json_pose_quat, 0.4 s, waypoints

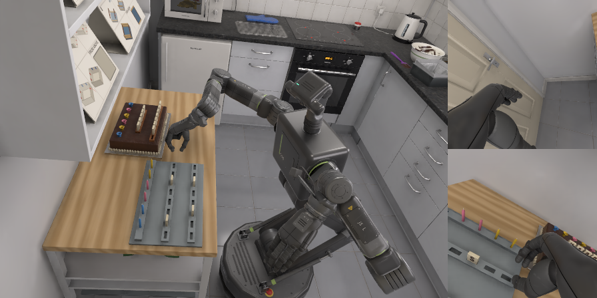R 513 -174 118, 9 17 -98, 96 -26 4, 20, tips 15 29 125, 24 64 125, 6 64 126, -10 40 66, -21 39 59. L 343 432 258, 0 -1 -100, -91 -42 0, 96, tips 15 12 123, 21 -106 124, 4 -106 125, -13 -107 122, -28 -104 102. Base. Camera 726 831 999, -30 -71 -64, -95 28 12
{"right": {"position": [0.513, -0.174, 0.118], "rotation": [0.041, -0.789, -0.607, -0.087], "gripper": 0.020, "thumb": [0.015, 0.029, 0.125], "index": [0.024, 0.064, 0.125], "middle": [0.006, 0.064, 0.126], "ring": [-0.010, 0.040, 0.066], "little": [-0.021, 0.039, 0.059]}, "left": {"position": [0.343, 0.432, 0.258], "rotation": [0.004, 0.843, -0.538, 0.002], "gripper": 0.096, "thumb": [0.015, 0.012, 0.123], "index": [0.021, -0.106, 0.124], "middle": [0.004, -0.106, 0.125], "ring": [-0.013, -0.107, 0.122], "little": [-0.028, -0.104, 0.102]}, "base": [0.000, 0.000, 0.000]}

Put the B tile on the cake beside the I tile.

{"right": {"position": [0.461, -0.058, 0.076], "rotation": [0.051, -0.784, -0.612, -0.091]}, "left": {"position": [0.343, 0.433, 0.258]}}
